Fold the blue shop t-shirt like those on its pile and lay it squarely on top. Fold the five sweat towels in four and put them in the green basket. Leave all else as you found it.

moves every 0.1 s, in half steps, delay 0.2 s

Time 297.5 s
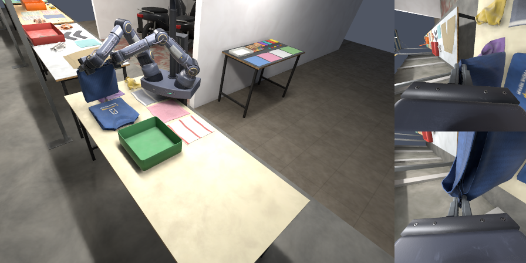C540 R307672606425550543543587475007e383606644 L353672645454550573527586458007e447614632

R513512489 L516512490
R510516492 L513516493
R509520495 L509520497
R508524497 L508524497
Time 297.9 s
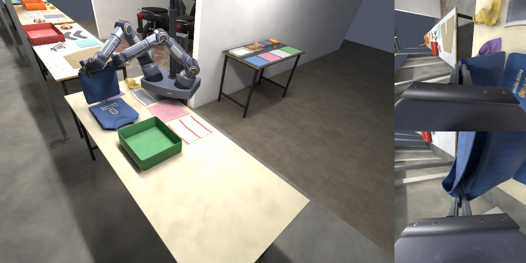C540 R310674604425550543543587475007e384607641 L356674643454550573527587458007e448614632

R507524495 L507526495
R509524495 L509526495
R512522492500500500500 L512522492
R514520486 L515522488498500501500
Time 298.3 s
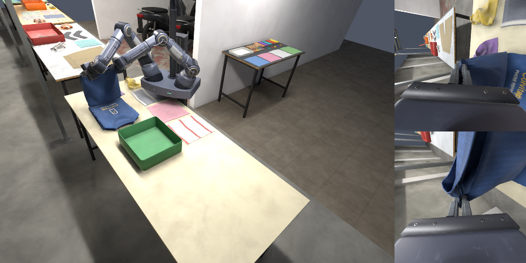C540 R311680602425550543543587475007e384609639 L357680641454550573527587458007e447615630

R516520484499500498500 L517522483497500499500
R517522483 L519522483
R517522483499500498500 L519522483499500498500
R519522483 L519524483497500499500
